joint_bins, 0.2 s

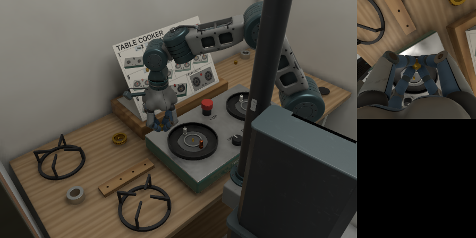R joints -55 -71 25 91 1 64 118, -87 479 165, 0 1 -100, 99 11 0, 13, tips 0 -16 156, 17 0 157, 0 16 157, -17 0 157. Torso joints 584. Base. Camera -613 -91 832, 56 52 -64, 67 -74 -2

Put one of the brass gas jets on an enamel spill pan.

151 109 106 161 127 118 112 1 128 128 128 128 128 128 128 128 128 128 128 128 128 128 128 128
